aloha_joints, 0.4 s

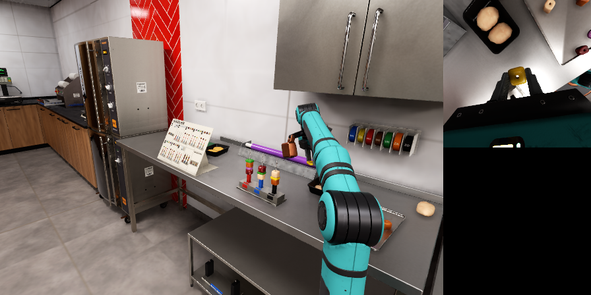R joints -50 4 75 -13 95 -117, 511 461 210, 23 -7 -97, -26 -97 0, 34. Base. Camera -396 -180 602, 52 80 -31, 84 -55 1
[-0.874, 0.072, 1.305, -0.225, 1.656, -2.034, 0.31, 0.000, 0.000, 0.000]

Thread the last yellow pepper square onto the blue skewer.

[-1.085, 0.164, 1.109, -0.208, 1.735, -2.175, 0.26, 0.000, 0.000, 0.000]
